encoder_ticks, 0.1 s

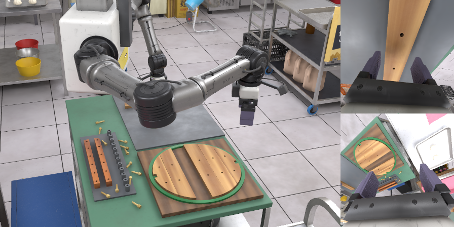R joints 97 55 -87 98 95 -98 44, 533 -320 1281, 0 0 -100, 0 -100 0, 94. L joints 52 92 -120 119 41 -35 -103, 159 488 896, 0 0 -100, -40 92 0, 70. Torso joints 595. Base. Camera 413 -1538 1982, -8 86 -51, 99 10 1
3155,2670,1057,3166,3134,931,2550,94,2636,3091,686,3398,2516,1654,877,70,595,0,0,2048

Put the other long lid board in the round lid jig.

3155,2670,1057,3167,3134,931,2550,94,2625,3066,679,3375,2495,1669,906,70,595,0,0,2048
